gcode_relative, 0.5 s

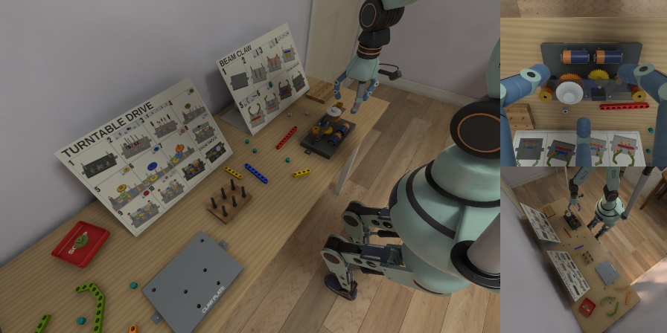R 274 -134 892, 1 0 -100, 54 84 0, 80, tips 0 -48 147, 42 24 146, -41 24 146. Base. Camera 108 572 1355, 44 -48 -76, -79 -62 -6

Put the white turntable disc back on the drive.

G91 G1 X-13.7 Y6.5 Z6.6 A0.0 B0.0 C0.0 S80.3
